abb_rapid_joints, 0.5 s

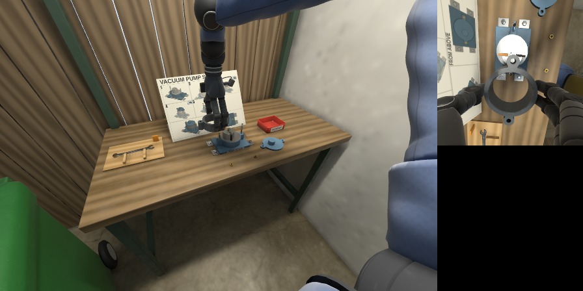R joints 134 30 -119 111 -71 33 -23, 694 -128 152, 0 1 -100, -98 -17 0, 90, tips 0 -56 176, 15 56 178, -15 56 178. Torso joints 496. Base. Head -13 39. Camera 140 -23 473, 76 -17 -63, -22 -98 0
MoveAbsJ [134.0,30.0,-118.9,111.1,-71.4,32.9,-22.9], vmax, fine, tool0;
g_MoveTo 89.8;
Set_thumb [0.0,-56.5,176.4];
Set_index [15.2,55.9,178.0];
Set_middle [-15.2,55.7,177.9];
Set_torso [496.2];
Set_base [0.0,0.0,0.0];
Set_head [-12.8,39.0];

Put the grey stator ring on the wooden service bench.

MoveAbsJ [131.4,23.4,-114.2,110.9,-69.3,32.7,-14.3], vmax, fine, tool0;
g_MoveTo 75.1;
Set_thumb [0.0,-32.0,173.4];
Set_index [15.2,35.1,176.0];
Set_middle [-15.2,35.9,175.9];
